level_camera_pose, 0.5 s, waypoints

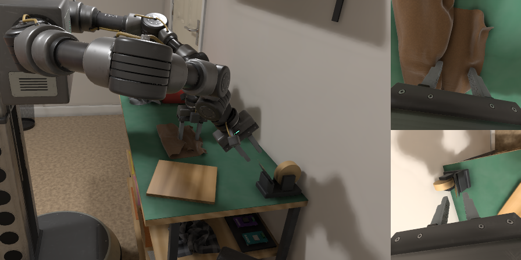R 199 460 815, 62 76 18, -74 65 -20, 30. L 25 593 1145, -6 100 -2, 97 7 24, 55. Base. Camera 608, 4 44 90, 100 -8 0
R550615454562576518426565480030 L506648536494600498597507524055 B500500500

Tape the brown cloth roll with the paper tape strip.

R551616454562576518426565480027 L506649536493600498597508524055
